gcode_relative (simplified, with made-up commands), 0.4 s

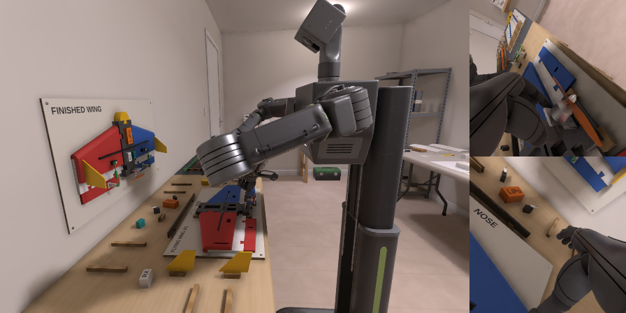R 463 -262 90, 0 0 -100, 100 0 0, 81, tips 13 -31 90, 18 109 90, 3 110 91, -11 110 88, -25 103 72. L 319 -53 74, 30 2 -95, 0 100 2, 15, tips 14 -19 104, 13 -56 105, 5 -38 53, -9 -36 47, -18 -35 43. Base. Camera 286 770 426, 8 -97 -23, -100 -8 -3

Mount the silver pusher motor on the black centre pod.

T2 G91 G1 X-0.3 Y-0.1 Z-6.3 A0.0 B0.0 C0.0 S0.0
